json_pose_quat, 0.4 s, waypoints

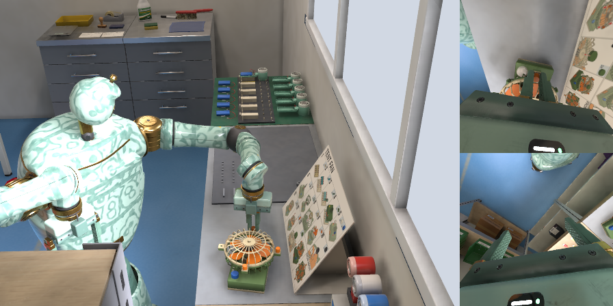R 379 -260 278, 0 0 -100, 0 100 0, 110. L 545 244 117, 0 1 -100, 88 47 1, 12. Base. Camera 1302 -753 1113, -56 66 -50, 78 63 -3
{"right": {"position": [0.379, -0.260, 0.278], "rotation": [0.002, 0.000, -1.000, 0.000], "gripper": 0.110}, "left": {"position": [0.545, 0.244, 0.117], "rotation": [0.000, -0.513, -0.859, -0.004], "gripper": 0.012}, "base": [0.000, 0.000, 0.000]}

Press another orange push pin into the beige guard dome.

{"right": {"position": [0.378, -0.259, 0.278], "rotation": [0.001, 0.000, -1.000, 0.000]}, "left": {"position": [0.545, 0.244, 0.118], "rotation": [0.001, -0.517, -0.856, -0.005], "gripper": 0.024}, "base": [0.000, 0.001, 0.000]}
